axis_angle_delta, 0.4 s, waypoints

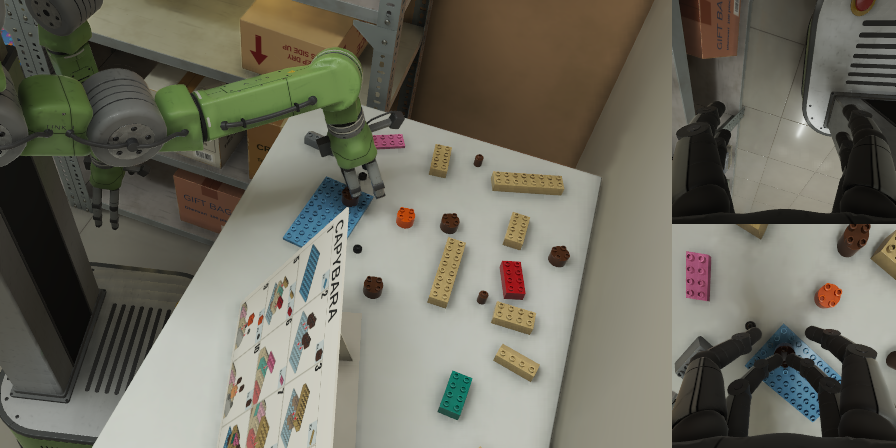R 525 61 856, 24 10 -97, 38 -92 -1, 48, tips 18 -32 147, 18 32 147, -18 9 147, -18 -10 147. L -25 261 485, -8 13 -99, -1 -99 -13, 126, tips 18 74 147, 18 -74 147, -18 -74 147, -18 74 147. Base. Camera 501 -785 1815, -1 61 -79, 99 9 6

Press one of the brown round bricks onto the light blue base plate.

right position: 0.0 0.0 -0.7; rotation: -0.66 -0.49 0.57 0.9; gripper: 4.8; thumb: 0.0 0.0 0.0; index: 0.0 0.1 0.0; middle: 0.0 -0.1 0.0; ring: 0.0 0.1 0.0
left position: 0.0 0.0 0.0
